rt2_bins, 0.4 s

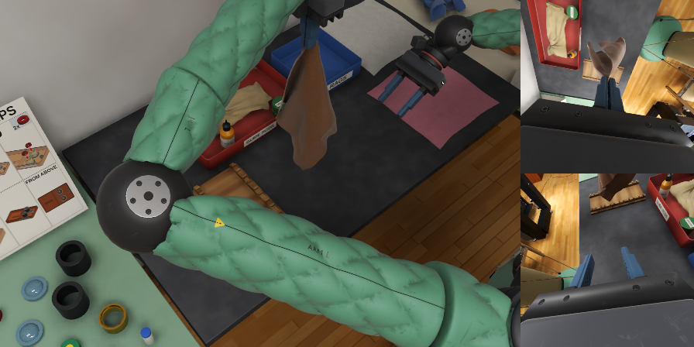R 597 -106 165, 0 82 -57, 100 0 0, 50. L 666 123 433, 0 0 -100, -100 0 0, 2. Base. Camera 106 683 1091, 46 -37 -81, -62 -78 0

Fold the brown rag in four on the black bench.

0 128 128 128 128 128 128 139 128 128 128 128 128 128 255 128 128 128
